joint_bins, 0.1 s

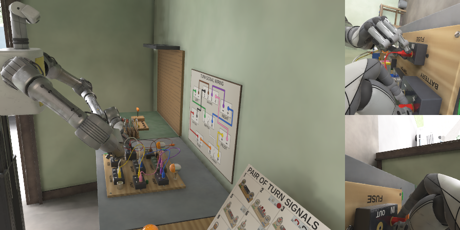R joints 48 46 -92 99 -57 15 46, 450 3 57, 49 47 -74, -68 73 2, 0, tips 17 40 134, 17 61 135, 7 48 68, -11 46 60. L joints 37 54 -80 113 30 -13 -34, 536 83 70, 62 -26 -73, 32 94 -6, 0, tips 17 -39 133, 17 -61 135, 7 -48 68, -11 -47 61. Torso joints 884. Base. Camera 347 -1417 680, 28 92 -27, 96 -28 3

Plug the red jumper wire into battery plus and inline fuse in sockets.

129 129 127 129 128 127 129 0 126 115 134 126 140 135 128 128 128 128 128 128 128 129 128 129 128 127 129 0 126 139 134 125 116 135 128 128 128 128 128 128 128 128 128 128
